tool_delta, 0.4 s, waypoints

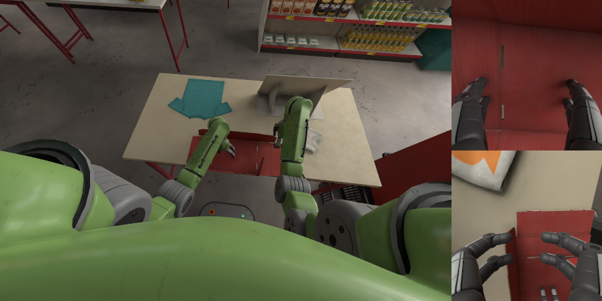R 276 702 386, 0 100 -1, -11 -1 -99, 42, tips 18 -29 131, 18 29 131, -18 29 130, -18 -29 130. L -29 766 345, 0 100 1, 100 0 -5, 126, tips 18 74 147, 18 -74 147, -18 -74 147, -18 74 147. Base. Camera 781, 0 91 42, 100 0 0

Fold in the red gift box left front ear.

R499418503501501500501t500500500i500499500m500499501r500500500 L496498511500499500491t500497501i500503501m500506502r500495501 B500500500
